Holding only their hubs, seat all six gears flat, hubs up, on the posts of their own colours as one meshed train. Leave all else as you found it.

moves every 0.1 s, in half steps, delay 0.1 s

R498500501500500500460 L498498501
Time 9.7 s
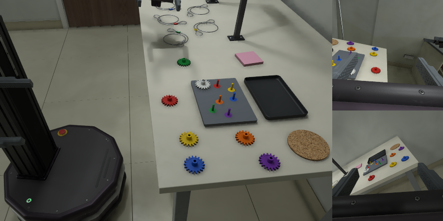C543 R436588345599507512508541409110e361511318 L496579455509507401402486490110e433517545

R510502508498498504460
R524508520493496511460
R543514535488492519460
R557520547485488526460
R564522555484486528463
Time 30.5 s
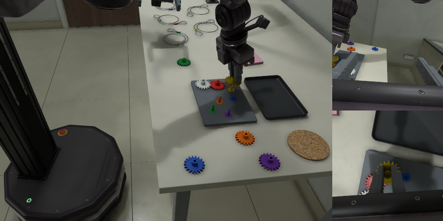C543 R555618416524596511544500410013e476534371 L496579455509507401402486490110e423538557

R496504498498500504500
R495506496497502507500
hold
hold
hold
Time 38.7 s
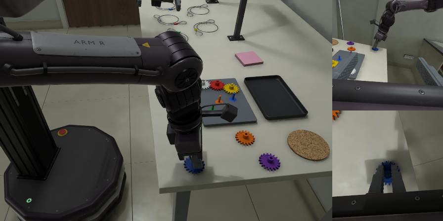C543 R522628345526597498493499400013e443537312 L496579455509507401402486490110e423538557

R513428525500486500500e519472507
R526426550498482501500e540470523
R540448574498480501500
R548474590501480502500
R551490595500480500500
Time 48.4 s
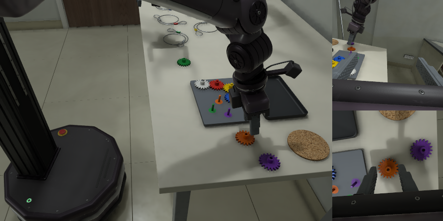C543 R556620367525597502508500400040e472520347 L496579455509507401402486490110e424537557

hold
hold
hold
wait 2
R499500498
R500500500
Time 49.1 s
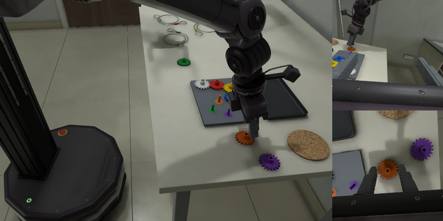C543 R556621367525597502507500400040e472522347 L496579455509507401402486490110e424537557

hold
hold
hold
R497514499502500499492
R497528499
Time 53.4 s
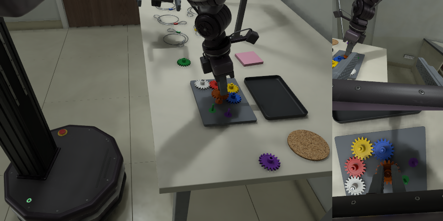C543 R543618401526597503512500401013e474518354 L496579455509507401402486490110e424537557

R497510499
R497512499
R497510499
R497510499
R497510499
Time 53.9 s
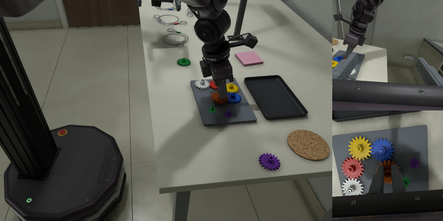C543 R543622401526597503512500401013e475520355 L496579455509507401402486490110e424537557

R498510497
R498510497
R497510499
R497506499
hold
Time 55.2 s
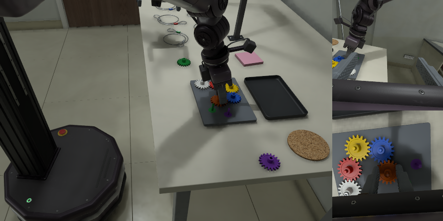C543 R543624401526597503512500401030e475522355 L496579455509507401402486490110e424538557

hold
R497478502500498500510 L487498517
R494456509500496500500 L476498541
R482444532500488500500 L464498564
R473450559500482500500 L456498578
R466468579500480500500 L453500585
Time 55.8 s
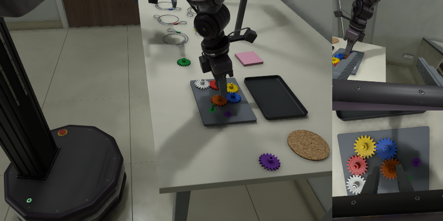C543 R542617404526597504517500401037e475518355 L492579463509507401402486490110e419530559

R460486588500478500500 L456500585
R459496591500478500500 L460498581
R461498590500478500500 L463498570
R459498591500478500500e505500562 L469500552
R459498591500478500500e503500562 L479500534
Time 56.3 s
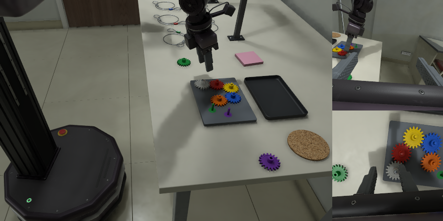C543 R532613428524597509536500407040e476515365 L481579486509507401402486490110e413513559

R459500591502478499500e501506563 L490498518
R459506591502480499500e498508565
R465516577500480500500
R470526563500482500500
R482532537502488499500
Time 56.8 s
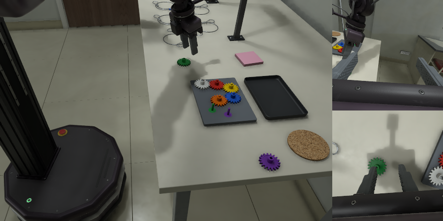C543 R522615453522597514554499416040e476517382 L479579491509507401402486490110e413511559

R491530512502492499500
R497516499
R497504499500498500500
hold
hold
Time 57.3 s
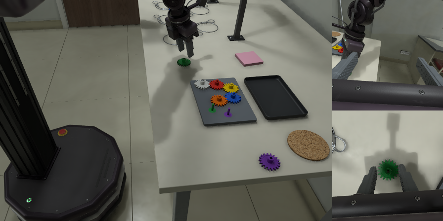C543 R520621458521597515560500420040e475520387 L479579491509507401402486490110e413511559

R498498497
hold
L495498496
L495496496
hold
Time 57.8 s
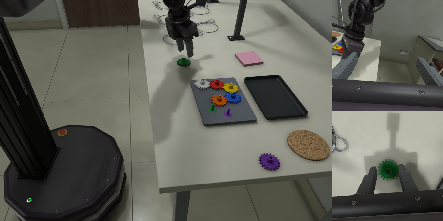C543 R520621458521597515560500420040e475520387 L478579491509507401402486490110e412511559

hold
hold
R499514498500500500492
R499528498
R497532499
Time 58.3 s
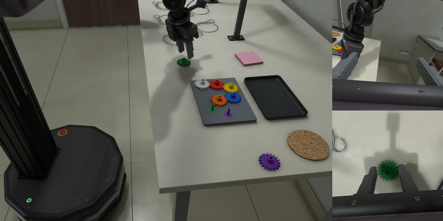C543 R520623458521597515560500420040e475521387 L478579491509507401402486490110e412511559

R498526497
hold
R497502499
hold
R499498498500500500468
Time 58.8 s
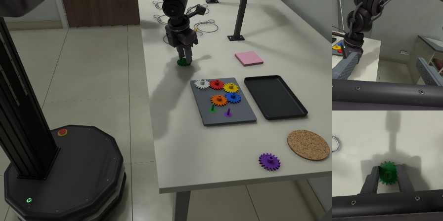C543 R520628458521597515560500420032e475525388 L478579491509507401402486490110e412511559

hold
hold
R496498498
hold
hold
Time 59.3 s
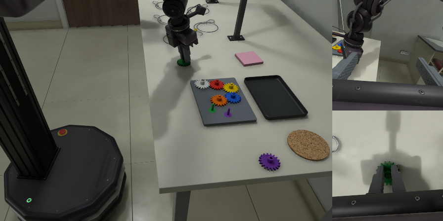C543 R520628458521597515560500420013e475525388 L478579491509507401402486490110e412511559

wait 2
R499478498
R499454494502504499500
R503434477500508500500
R509428457500510500500
R516442434500510500500
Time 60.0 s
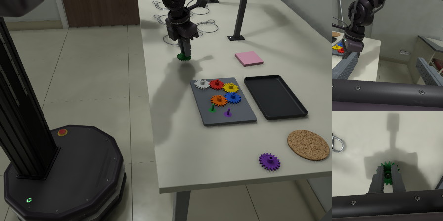C543 R520619456522596515558500419013e476520385 L478579491509507401402486490110e412511559

R520466415501510502500
R523486404501510502500
R525496403498510501500
R525500403498510501500
R523500404500510500500e491490442
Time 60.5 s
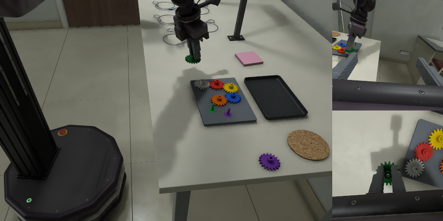C543 R526611434522597513550500413013e476513366 L478579491509507401402486490110e412511559

R522498402500510500500
R524498401500512500500
R524500401500512500500
R523504404499510498500
R520512415499510498500
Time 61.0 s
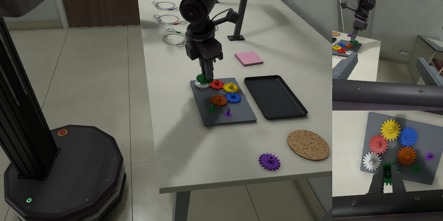C543 R533611407523597511541500409013e472511349 L478579491509507401402486490110e412511559

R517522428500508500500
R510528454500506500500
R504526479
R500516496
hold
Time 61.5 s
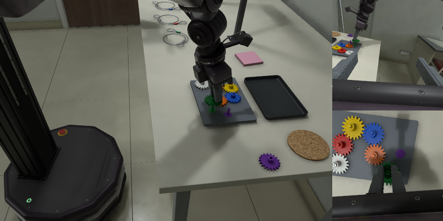C543 R538617392524597509535500406013e470515342 L478579491509507401402486490110e412511559

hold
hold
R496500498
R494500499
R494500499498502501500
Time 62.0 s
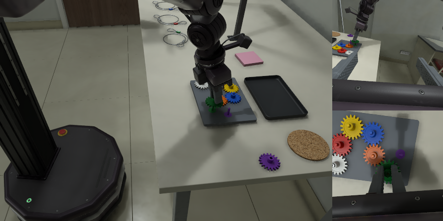C543 R537618392524597509535500406013e470515342 L478579491509507401402486490110e412511559

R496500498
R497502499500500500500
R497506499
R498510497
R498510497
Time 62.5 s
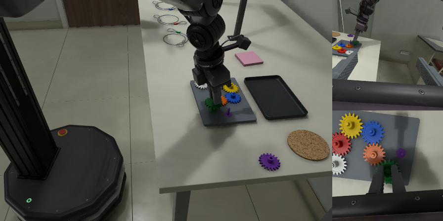C543 R537619392524597508534499406013e470516343 L478579491509507401402486490110e412511559

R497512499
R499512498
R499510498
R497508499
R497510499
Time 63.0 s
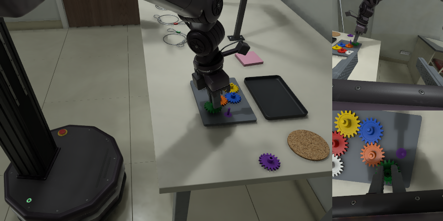C543 R537623392524597508534499406013e471518343 L478579491509507401402486490110e412511559

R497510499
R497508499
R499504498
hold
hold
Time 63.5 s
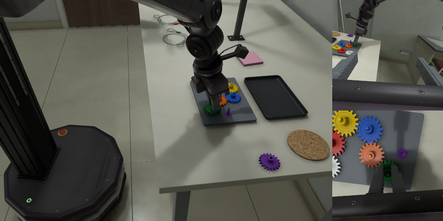C543 R537625392524597508534499406013e471519344 L478579491509507401402486490110e412511559

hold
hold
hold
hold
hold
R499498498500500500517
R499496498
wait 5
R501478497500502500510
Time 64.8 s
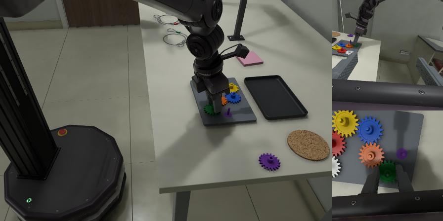C543 R537625392524597508534499406030e471519344 L478579491509507401402486490110e412511559

R505456490502504499500
R521446466502510496500e492470486
R536454440501516494500
R550470425501518494500
R555488417501518494500
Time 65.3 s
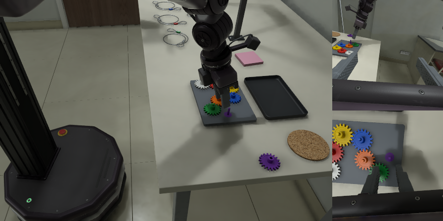C543 R542615385527596507527499404030e469513341 L478579491509507401402486490110e412511559

R555496414500520493500
R555498414500520493500
R555498414500518493500
R555502417500518493500
R550514425501518494500
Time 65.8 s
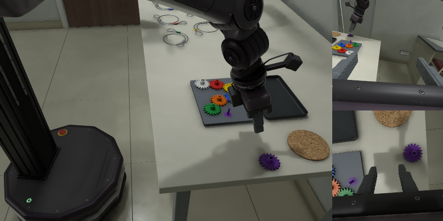C543 R558613362533594502509499400040e469517340 L478579491509507401402486490110e412511559

R540526438501516494500
R523530460501512494500
R508528483500508496500
R500518496
hold
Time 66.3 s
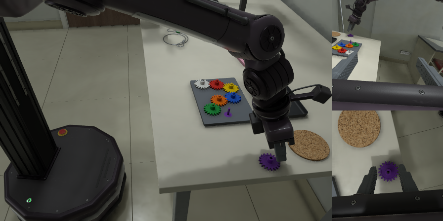C543 R568620348537593499496500400040e471526345 L478579491509507401402486490110e412511559

hold
hold
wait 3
R494498499
hold
hold
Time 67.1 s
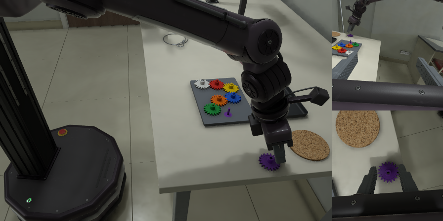C543 R568621348537593498496500400040e471527345 L478579491509507401402486490110e412511559

hold
R497514499502500499492
R497530499
R496534500
R496524498
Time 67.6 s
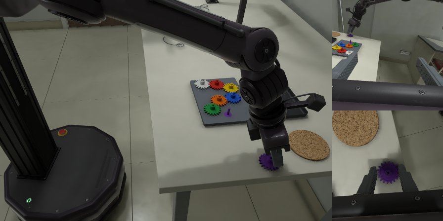C543 R567625348537593499496500400040e471529346 L478579491509507401402486490110e412511559

R496512498
hold
hold
R497498499500500500468
hold
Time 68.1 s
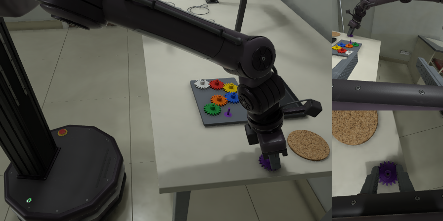C543 R567628348538593499496500400025e472532347 L478579491509507401402486490110e412511559

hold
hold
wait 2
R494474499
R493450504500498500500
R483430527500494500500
